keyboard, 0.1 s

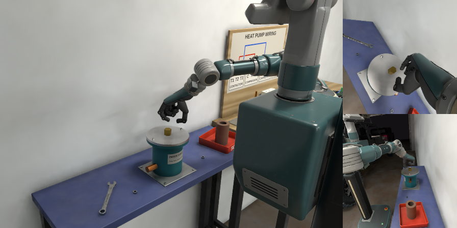R 16 437 991, -1 100 -2, -95 -1 31, 13, tips 17 27 106, 18 66 107, 7 44 74, -10 40 66, -21 39 59. Camera 1407, 1 38 93, 100 -2 0

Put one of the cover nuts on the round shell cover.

> d18 f4 w12 x1
